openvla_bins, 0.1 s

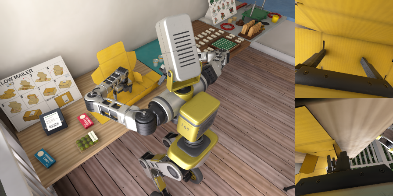R 85 -101 1403, -55 83 10, 72 53 -44, 0. L -163 -21 1376, -7 62 78, 75 -48 45, 110. Base. Camera 1773, -1 -69 -72

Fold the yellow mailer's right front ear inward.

115 124 132 124 124 130 0 128 128 128 128 128 128 255 128 128 128
